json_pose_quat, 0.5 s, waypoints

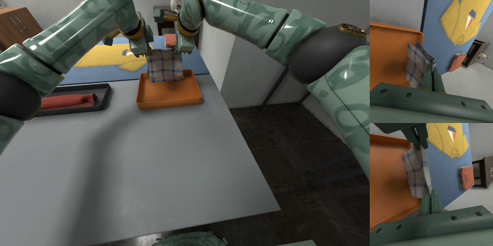R 792 -41 145, 64 21 -74, 75 4 66, 4. L 791 72 146, 67 -14 -73, 74 4 67, 4. Base. Camera 250 -9 347, 62 -7 -78, -11 -99 0
{"right": {"position": [0.792, -0.041, 0.145], "rotation": [0.180, 0.619, 0.697, 0.314], "gripper": 0.004}, "left": {"position": [0.791, 0.072, 0.146], "rotation": [0.307, 0.662, 0.654, 0.200], "gripper": 0.004}, "base": [0.000, 0.000, 0.000]}

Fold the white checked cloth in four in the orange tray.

{"right": {"position": [0.730, -0.045, 0.096], "rotation": [0.180, 0.620, 0.696, 0.314], "gripper": 0.006}, "left": {"position": [0.728, 0.070, 0.097], "rotation": [0.307, 0.662, 0.653, 0.201], "gripper": 0.005}}
